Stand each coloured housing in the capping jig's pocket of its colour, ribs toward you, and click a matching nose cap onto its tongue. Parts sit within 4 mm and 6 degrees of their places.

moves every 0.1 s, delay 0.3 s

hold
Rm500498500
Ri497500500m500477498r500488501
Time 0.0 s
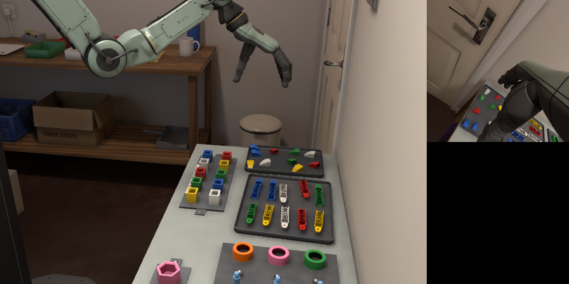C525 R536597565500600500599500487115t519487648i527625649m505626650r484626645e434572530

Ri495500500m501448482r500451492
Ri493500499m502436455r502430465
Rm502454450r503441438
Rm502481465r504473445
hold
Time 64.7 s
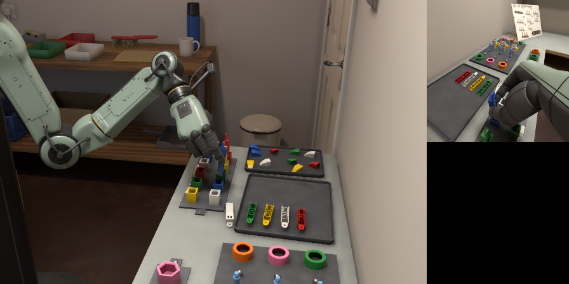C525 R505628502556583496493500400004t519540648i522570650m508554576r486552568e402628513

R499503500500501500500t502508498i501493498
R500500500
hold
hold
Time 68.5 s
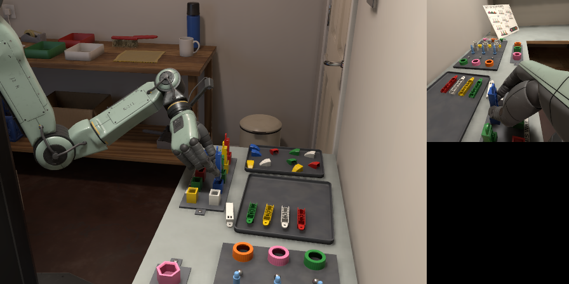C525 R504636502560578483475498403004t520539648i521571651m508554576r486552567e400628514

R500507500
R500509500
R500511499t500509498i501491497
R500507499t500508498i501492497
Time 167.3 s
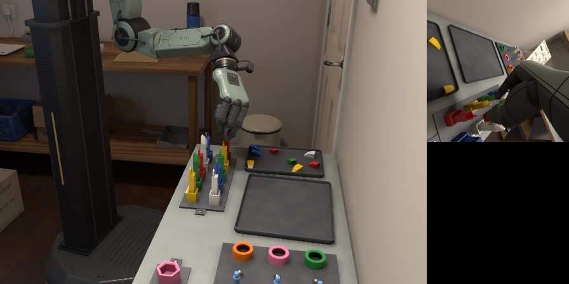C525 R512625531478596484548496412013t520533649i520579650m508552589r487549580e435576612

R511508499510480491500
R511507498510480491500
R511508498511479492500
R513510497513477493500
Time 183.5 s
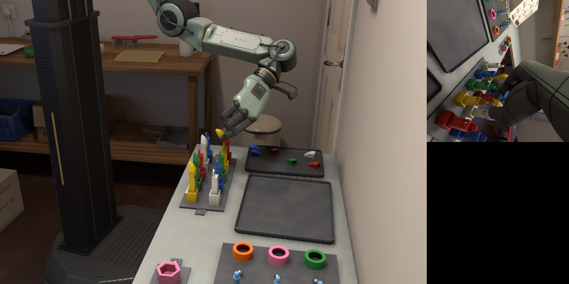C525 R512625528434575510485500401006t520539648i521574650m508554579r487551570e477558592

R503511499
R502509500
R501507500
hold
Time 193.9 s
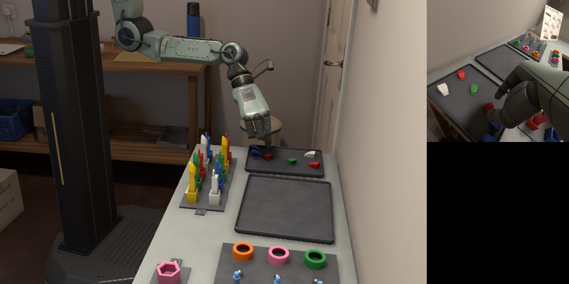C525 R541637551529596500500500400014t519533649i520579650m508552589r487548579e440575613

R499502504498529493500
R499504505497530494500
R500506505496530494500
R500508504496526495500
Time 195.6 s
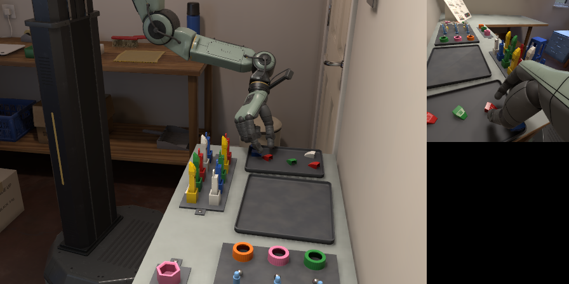C525 R541644550534587464427500432014t519533649i520579650m508552589r487548579e463569611

R500506500t500506500i501494500
R500502500i501494500
Rt500506500i501493500
Rt499502499i500497499
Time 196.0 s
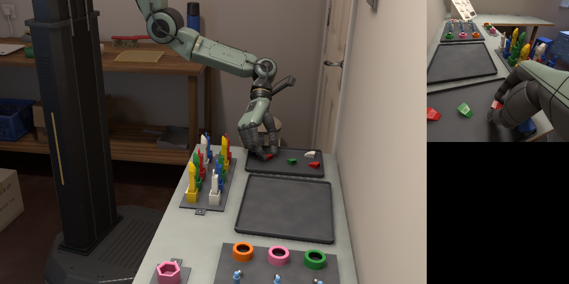C525 R543648548535587465429500430011t520535649i520578651m508552589r487548579e465568610

Rt500506498i501494498m500500499r500500499
Rt500510497i501491497m500500496r500500496
R499500500t500509498i501493498
R499493500t500505499i501496499m500500496r500500496
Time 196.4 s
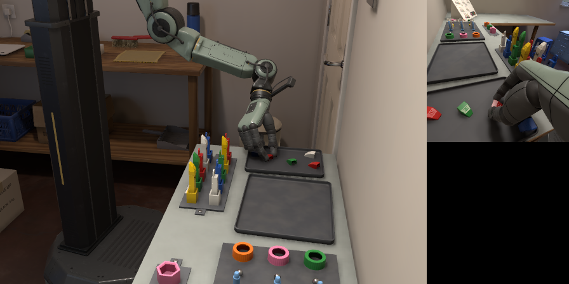C525 R543648548535587465429500430007t520537649i521574651m508552589r487548579e465568610

R498484498501499502500m500500496r500500497
R495475495505496505500m500500496r500501497
R490468491508494508500m500500497
R485466487510493511500t501506498i500494498m500500498r500501498
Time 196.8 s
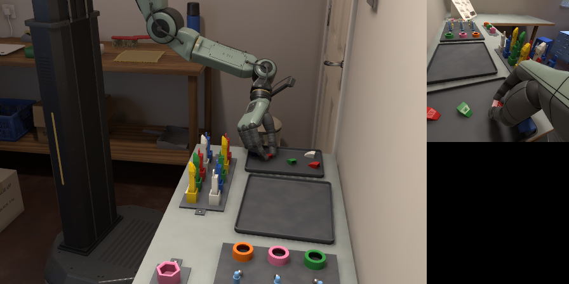C525 R543646548535587465429500430006t520538649i521573650m508553585r487548575e463569610

R482468483512491514500t501507498i500493498m500500497r500501498
R479470481513489516500t501508498i501492498m500500497r500501497
R475475478513488519500t501510497i501491497m500500497
R471480476513487521500i501490497m500501497r500501498
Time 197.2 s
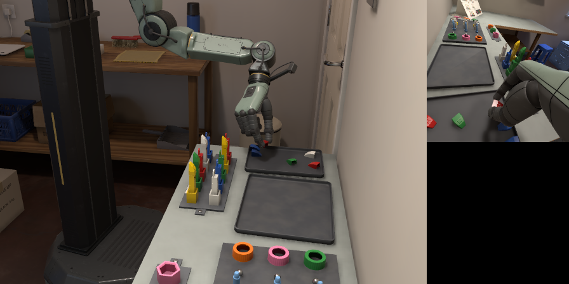C525 R537633544524595480436500423006t520538649i521573650m508553581r487550572e458570608

R468482474513487523500r500501498
R465484473512486526500
R464486472511485527500
R463489472510484529500
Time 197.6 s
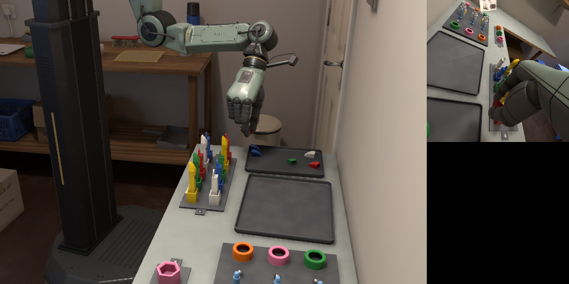C525 R524622535497600502452500412006t520538648i521573650m508554577r487551569e460568600

R465498475508485528500
R470511480506487524500
R478519485504490518500
R487518491501494511500
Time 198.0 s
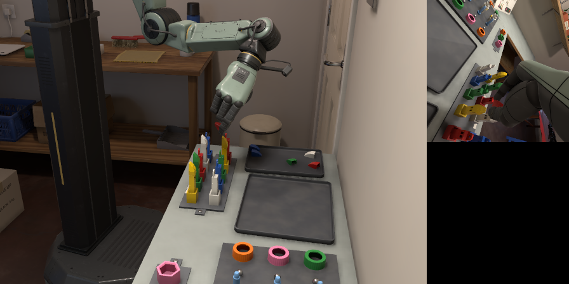C525 R506616523455588513473500404006t520538648i521573650m508554576r487551568e465565593

R494512497500497505500
R498505500t501508498i501492498
R500501500t501505499i501495499
Rt501504499i501496499m500500502r500499502
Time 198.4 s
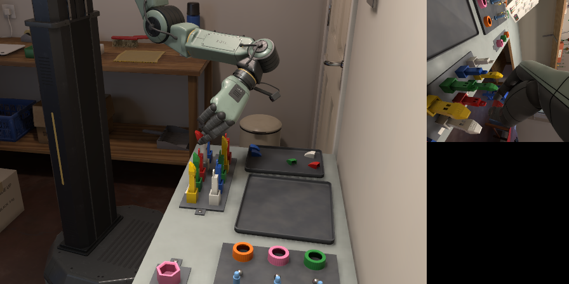C525 R496623517434574510485501401006t520538648i521573650m508554576r487551568e466564590

Rm500499503r500499503
R501501500499500500500t501508498i501492497
R501501501497500500500t501509498i501491497m500500499r500501500
R500503501496500501500r500501498
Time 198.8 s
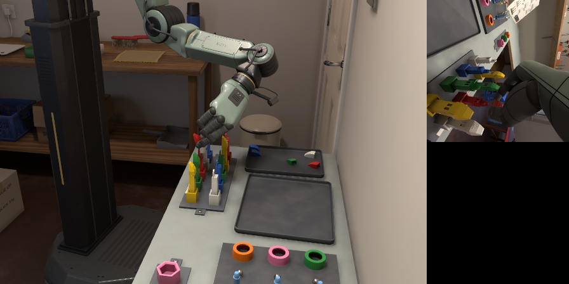C525 R496623517433574510486500401007t520538648i521574650m508554577r487551569e466564590

R500506501496500501500m500501498
R501509500
R501511500499500500500
R501511500
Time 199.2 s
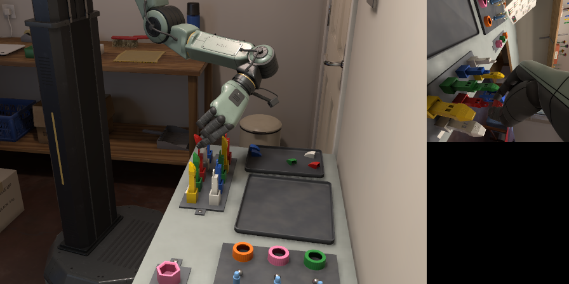C525 R496624517433574507486496401006t520538648i521573650m508554577r487551569e466564591

R502511500
R502510500
R501508500
R500505500
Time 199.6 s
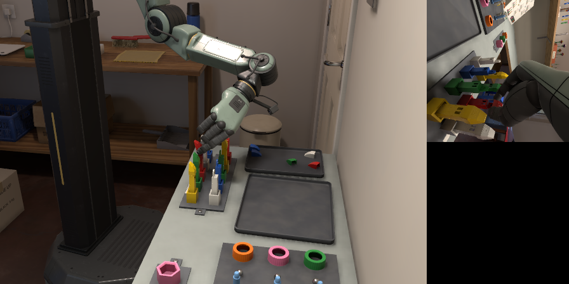C525 R497629517433574506486494401006t520538648i521573650m508554577r487551568e468563590

hold
Rt503511497i502490497m500500499r500500499
Rt503513496i502488496
R500501500t503515496i502486496
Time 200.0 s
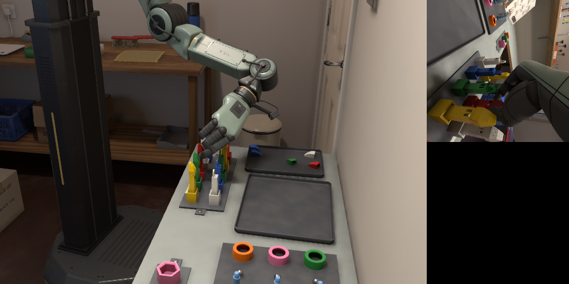C525 R497632517433574505486494401006t519538648i521573650m508554577r487551568e469562590

Rt503517495i502484495
Rt503519494i503482494
Rt502509497i502491497
R499501500500500498500t500499500i500500499
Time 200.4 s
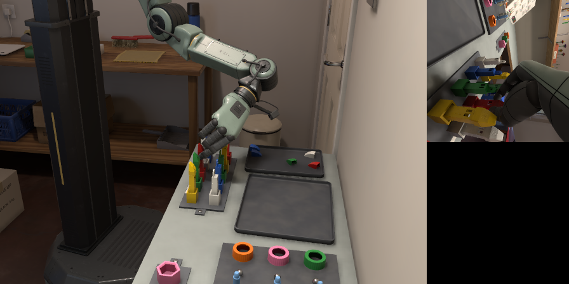C525 R497632517433574505486494401006t519539648i521573650m508554576r487551567e469562590

Ri500501500
Rt500499500
Ri500501500
Rt501499500
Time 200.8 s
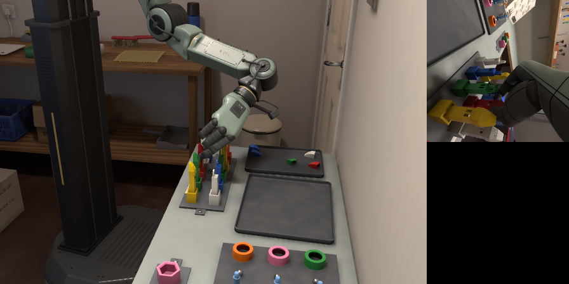C525 R497632517434575506485494401007t519538648i521574650m508554576r487551567e468563590

Rt500497500i499503500
R500499500
R502495500m500500502r500499502
R505489500500500501500m500499506r500499506
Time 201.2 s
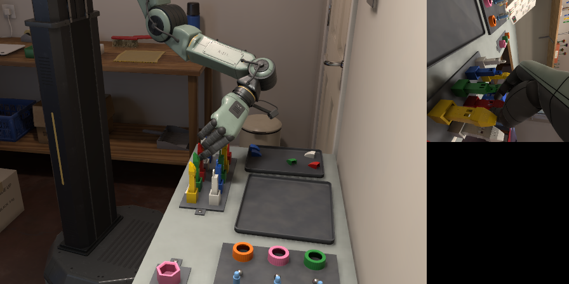C525 R497632517434575505485494401009t519537648i521575650m508554576r487551567e468563590

R511480502499501498500i500501500m500497507r500497508
R518472506498502492500m500499508r500498508
R526472513497503484500m500501505r500499506
R536477521496504476500m500501505
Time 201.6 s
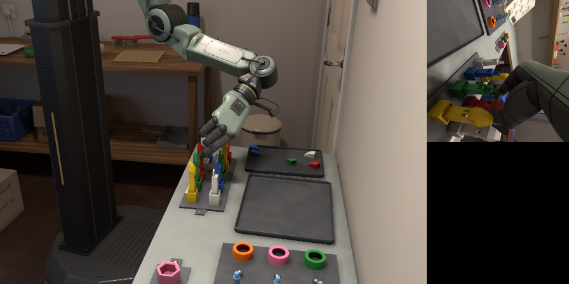C525 R499628517434575505485494401012t519534648i520578650m508553580r487550571e468563591

R541488527495505472500r500500502
R544501528495505473500m500500503
R545511529495504474500
R545515529494504474500
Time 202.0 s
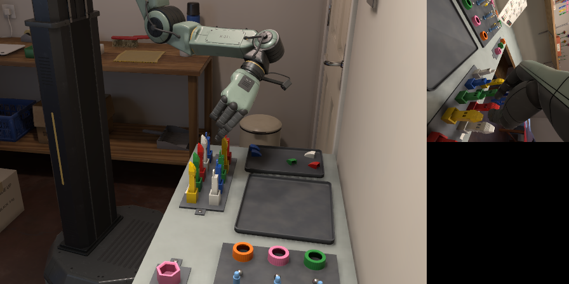C525 R513618524459591503479494402013t519534648i521579650m508553587r487549579e464566597

R544517529494504475500
R544517530494503475500
R545519530493503474500
R545521529493503475500
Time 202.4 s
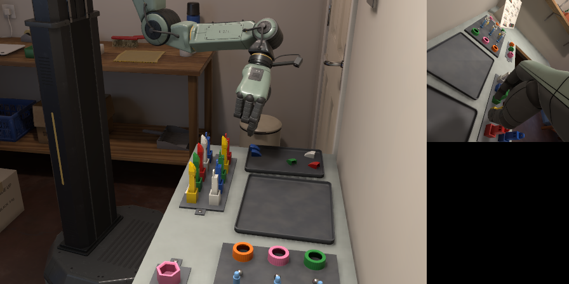C525 R535623537498600496470496405013t519534648i521579650m508553589r487548579e462569604

R541523526493502477500
R537524523494502480500
R528523518496501484500
R517519511497501490500
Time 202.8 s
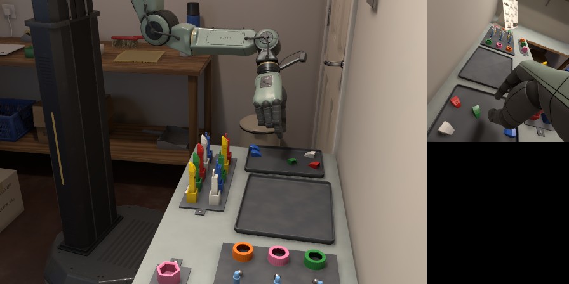C525 R556631549534593485465498406013t519534648i521579650m508553589r487548579e462569610

R508512505498500495500
R503505502
hold
hold
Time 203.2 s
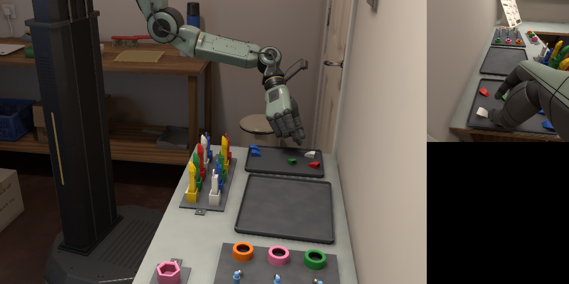C525 R568639556551583479463499407013t519534648i521579650m508553589r487548579e466568612

hold
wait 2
R500500499
hold
hold
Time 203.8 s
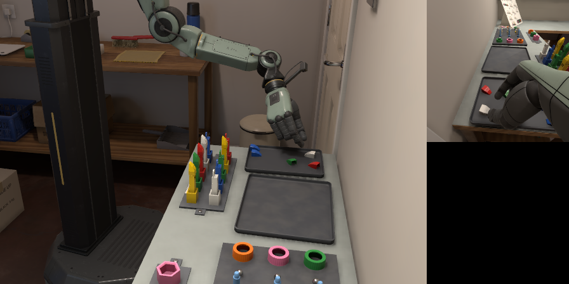C525 R568640556552583479463500407013t519534648i521579650m508553589r487548579e466568612

hold
R505505498
R511509496
R514511494501501500500
R513512494
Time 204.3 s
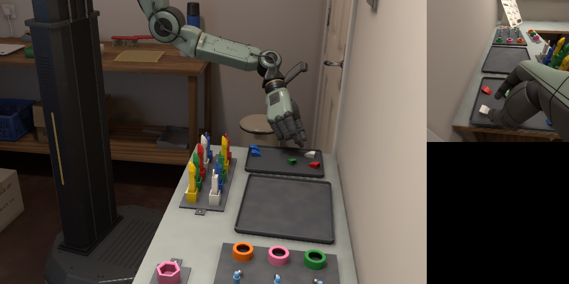C525 R568640556552583479463500407013t519534648i521579650m508553589r487548579e467567612

R509511496500500500500
R505510498
R501506497
R498501495
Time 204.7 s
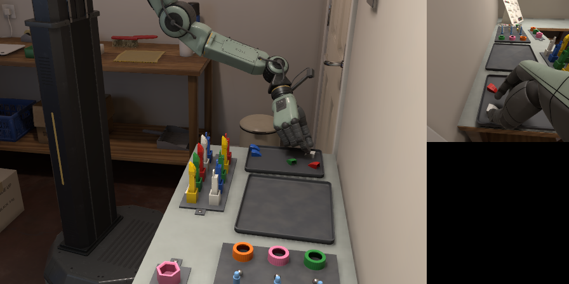C525 R574645553552583479462500407013t519534648i521579650m508553589r487548579e478561609

R497500494
R497500494
hold
hold
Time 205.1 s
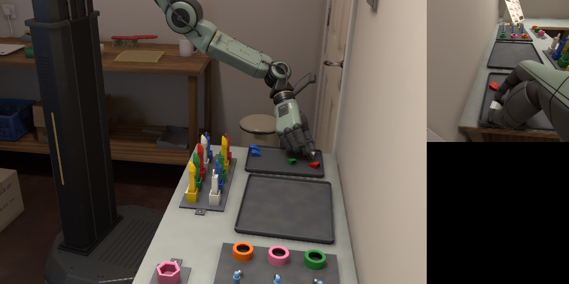C525 R574648552552583479463500407013t519534648i521579650m508553589r487548579e479560608

hold
hold
R500491500
R499483499501497501500
R499484497501489504500
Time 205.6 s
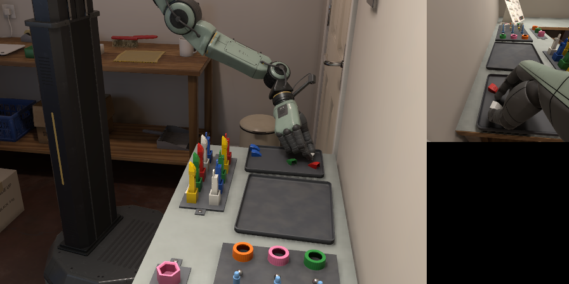C525 R574648551552583479463500407013t519534648i521579650m508553589r487548579e479561608

R498488496501482507500
R498491495502479507500
R498495496501478505500
R498498496500478504500
